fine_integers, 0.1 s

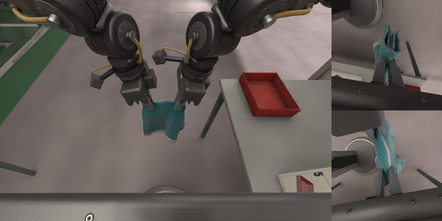R 379 -36 1106, 0 23 -97, 100 1 0, 10. L 378 47 1106, -1 -23 -97, 100 -1 0, 8. Base. Head 0 55. Camera 122 0 1440, 57 0 -82, 0 -100 0
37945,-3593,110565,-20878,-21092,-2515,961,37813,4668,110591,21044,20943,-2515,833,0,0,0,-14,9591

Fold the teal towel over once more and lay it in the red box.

37947,-3664,110578,-20879,-21110,-2497,593,37820,4706,110606,21037,20996,-2483,434,6094,-1,-8,-18,9590
